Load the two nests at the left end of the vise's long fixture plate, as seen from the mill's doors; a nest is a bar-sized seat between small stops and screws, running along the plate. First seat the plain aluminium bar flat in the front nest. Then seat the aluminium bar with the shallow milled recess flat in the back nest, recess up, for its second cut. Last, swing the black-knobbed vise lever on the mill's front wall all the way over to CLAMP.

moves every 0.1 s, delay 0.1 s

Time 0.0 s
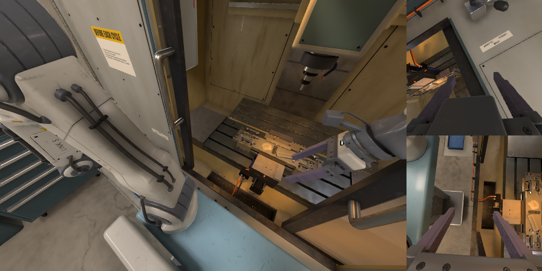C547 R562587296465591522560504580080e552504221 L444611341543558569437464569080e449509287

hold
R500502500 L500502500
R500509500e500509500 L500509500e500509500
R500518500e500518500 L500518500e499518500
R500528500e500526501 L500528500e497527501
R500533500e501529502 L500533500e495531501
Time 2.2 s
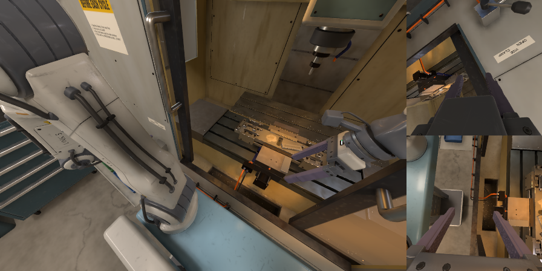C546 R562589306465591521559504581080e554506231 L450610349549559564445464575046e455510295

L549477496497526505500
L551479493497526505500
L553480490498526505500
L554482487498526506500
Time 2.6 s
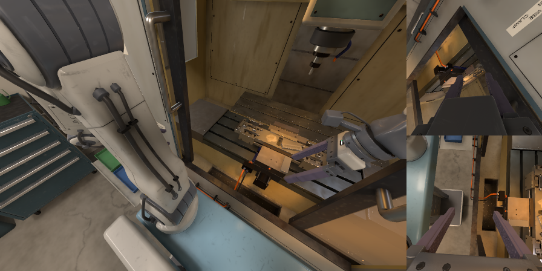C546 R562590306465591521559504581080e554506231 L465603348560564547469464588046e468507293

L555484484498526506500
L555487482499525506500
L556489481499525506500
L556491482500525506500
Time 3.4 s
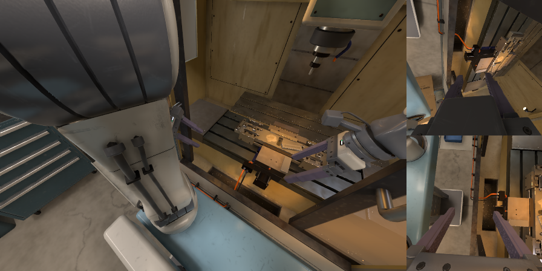C546 R562590306465591521559504581080e554506231 L499596339566574511525465590046e483506278

L553497495504525505500
L553498499504525504500
L553499504504525504500
L554500508503525505500
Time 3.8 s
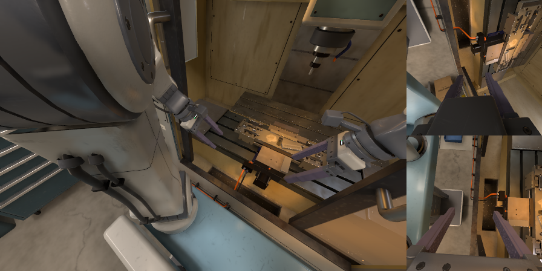C546 R562590306465591521559504581080e554506231 L515595337563578496550464579046e480506277

L555503512502525505500
L556506516501525506500
L557509518501525506500
L558512520501525507500
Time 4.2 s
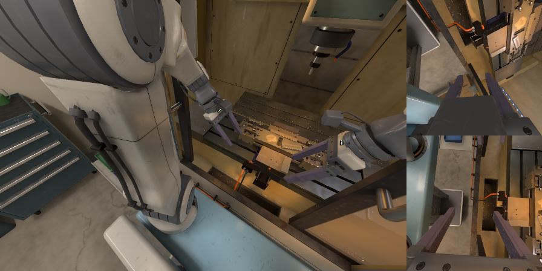C546 R562590306465591522559503581080e554506231 L531595339555582482571466562046e480506290

L559515519502525507500
L559518518502525507500
L558520515503525507500
L558522514503524507500
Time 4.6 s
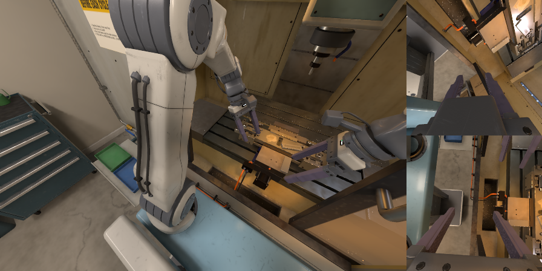C546 R562590306465591522559503581080e554506231 L549599345541586470588472539046e491510308

L557524511503524507500
L556526509504524507500
L554528507504525507500
L553530505504525507500
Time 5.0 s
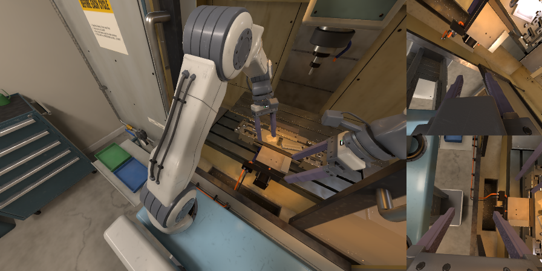C546 R562590306465591522559503581080e554506231 L566606349525590463597479514046e508519321

L551533502504525507500
L550535499505524506500
L547538497506524506500
L545539495506524505500
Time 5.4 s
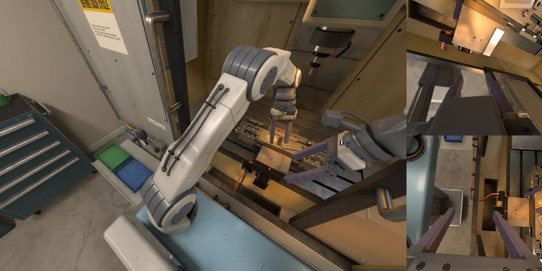C546 R562590306465591522559503581080e554506231 L582616350508593463598487487046e525534328

L541541494506525505500
L538541493507525504500
L534543492508524503500
L529543492508523502500
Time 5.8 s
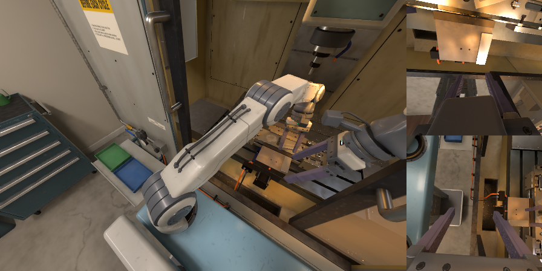C546 R562590306465591522559504581080e554506231 L596628349493595469592494461046e541553328

L522540494506518501500
L514533496504512501500
L507522498
L503512499501503500500
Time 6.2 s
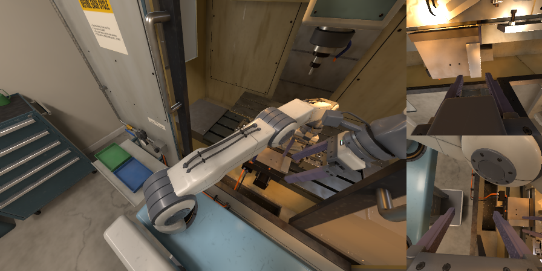C546 R562590306465591521559504581080e553506231 L603640347485596478582499442046e549570326

hold
hold
hold
hold
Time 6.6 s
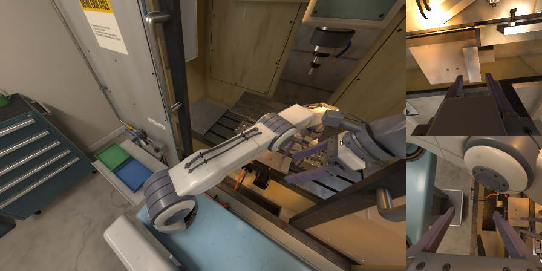C546 R562590306465591521559504581080e554506231 L604643347484596479580500440046e550572325

L500501500500499500500
L500503501500498500500
L500505501500497500500
L500505501500497500500
L500504500501497500500
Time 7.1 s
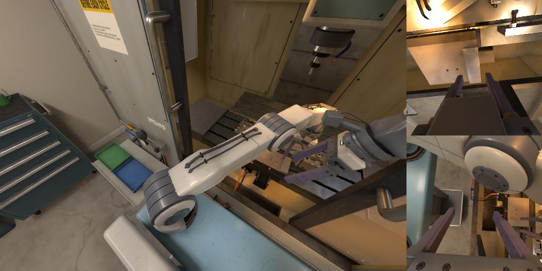C546 R562590306465591521559504581080e554506231 L604644347485596479581500441046e550573325

hold
hold
L500500500500500500500
hold
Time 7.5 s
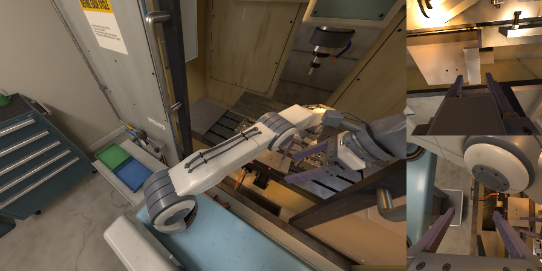C546 R562590306465591521559504581080e554506231 L604645347485597479582500443046e550572325

hold
hold
L499508500
L499516500
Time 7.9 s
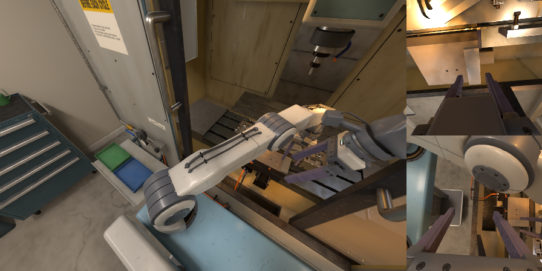C546 R562590306465591521559504581080e554506231 L604645347485597479582500443046e550572325

L499523500
L500523500
L500518500
L500512500
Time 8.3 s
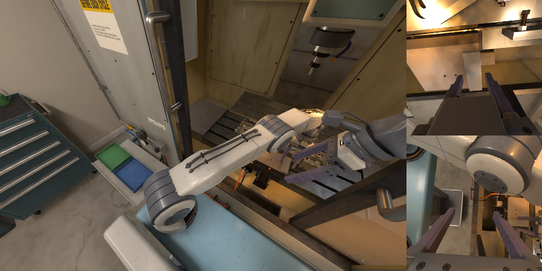C546 R562590306465591521559504581080e554506231 L604651347485597479582500443046e550575326

hold
L500503500
hold
L500500500500500500460
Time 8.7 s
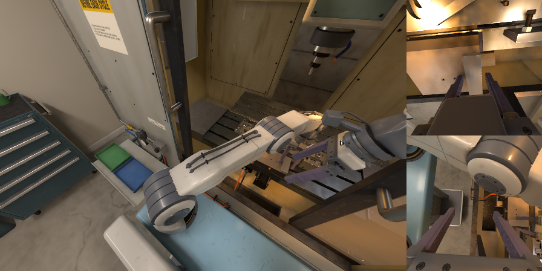C546 R562590306465591521559504581080e554506231 L604654347485597479582500443046e551576326

L500500500500500500460
L500500500500500500460
L500499500500500500490
L500499500500500500490
L500499500500500500490
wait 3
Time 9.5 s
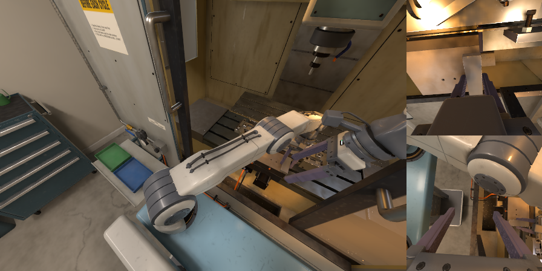C546 R562590306465591521559504581080e554506231 L604654347485597479582500443031e551577326

L500500500
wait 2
L500489500
L499478501500499500500
L497465506500495500500
L492461513500490500500
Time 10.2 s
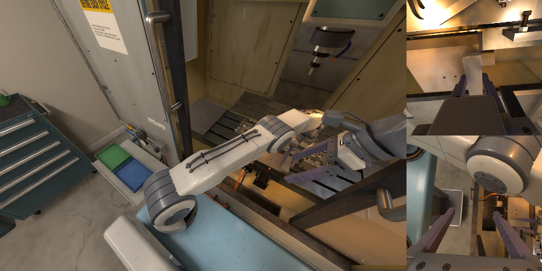C546 R562590306465591521559504581080e554506231 L604650347485597479582500443031e550575326

L488468522500484500500
L484480529499479500500
L482491533499475500500
L481497535500474500500
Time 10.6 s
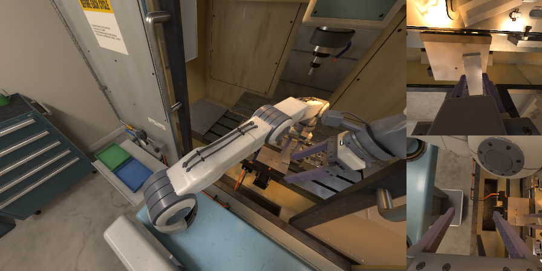C546 R562590306465591521559504581080e554506231 L601641354489597477591500458031e547568329

L481499535500473500500
L481499535501473500500
L481500535500473500500
L481500536500473500500
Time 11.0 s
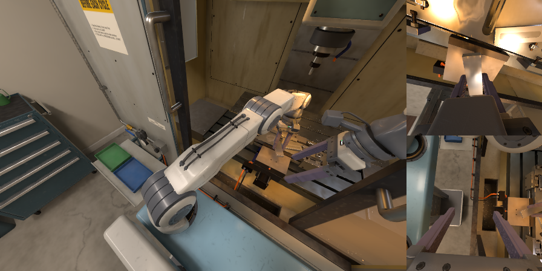C546 R562590306465591521559504581080e554506231 L595641364496597474599500485031e542565335

L481500536500474500500
L481500536501474500500
L481500536501474500500
L481500536501473500500
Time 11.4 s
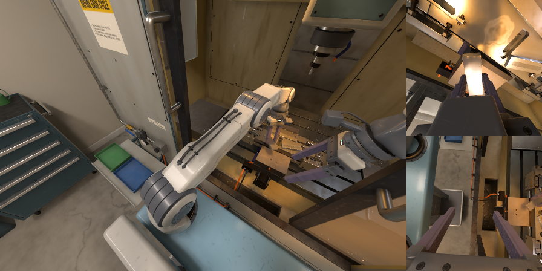C546 R562590306465591521559504581080e554506231 L589641375503597474599500513031e536564341

L481500537500473500500
L481500537500473500500
L481500537500473500500
L481500537500473500500
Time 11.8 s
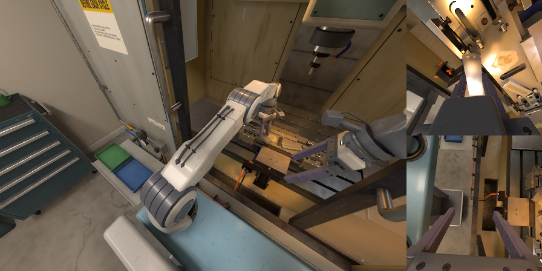C546 R562590306465591521559504581080e554506231 L583641386510597477591500541031e531564346

L480499537500473500500
L480500537500473500500
L480503537500473500500
L481507536501474500500
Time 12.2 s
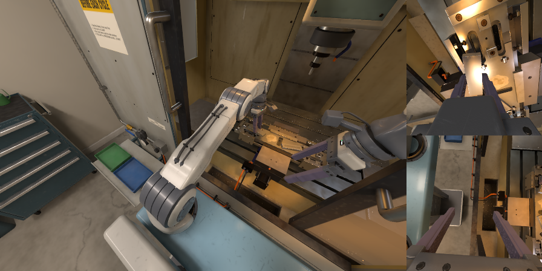C546 R562590306465591521559504581080e554506231 L577641398517597480576500565031e525566351

L484513530501479500500
L489516522501485500500
L494515513500491500500
L497510507
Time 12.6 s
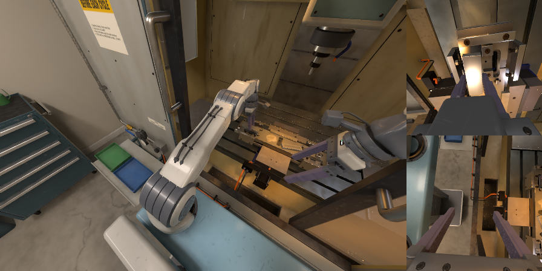C546 R562590306465591521559504581080e554506231 L572645407520597485559500580031e522569355

hold
hold
hold
hold
L500501499
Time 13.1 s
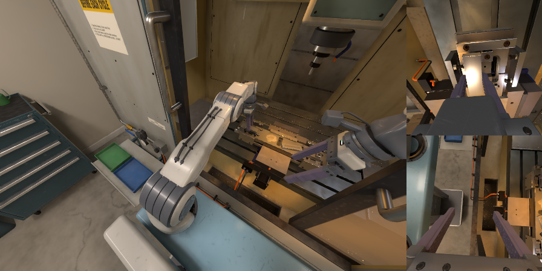C546 R562590306465591521559504581080e554506231 L572647408521597485557500582031e521572356

L501503499
L501506500
L501509500
L500511500
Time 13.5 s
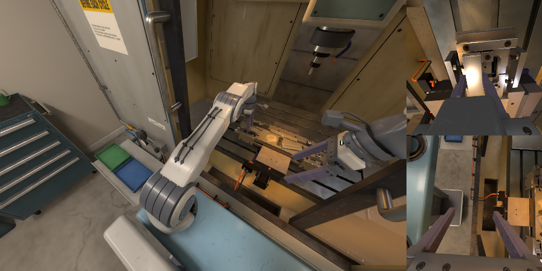C546 R562590306465591521559504581080e554506231 L572648408521597485557500582031e521572356

L500512500
L500512500
L500510500
L500506500
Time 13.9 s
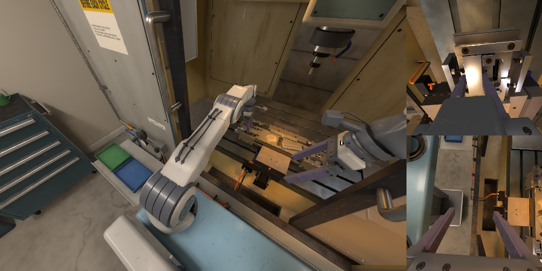C546 R562590306465591521559504581080e554506231 L572652408521597485557500582031e521574356

hold
hold
L499502500500500500515
L499501500500500500510
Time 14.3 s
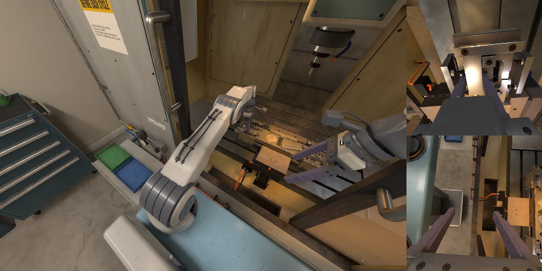C546 R562590306465591521559504581080e554506231 L572653408521597485557500582034e521575356

L500501500
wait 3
L500490500
L501479499
L507465496501499500500
